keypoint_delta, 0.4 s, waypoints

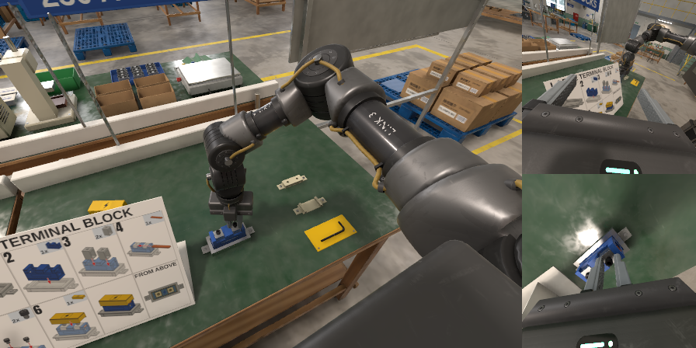R -76 612 396, 1 100 0, 100 -1 -3, 19. L -530 338 37, 58 10 81, 81 -4 -58, 110. Head -29 46. Camera 1510, 0 72 70, 100 0 0

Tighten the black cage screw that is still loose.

R500499500515501468483501533 L500500500500500500500500501 E501500
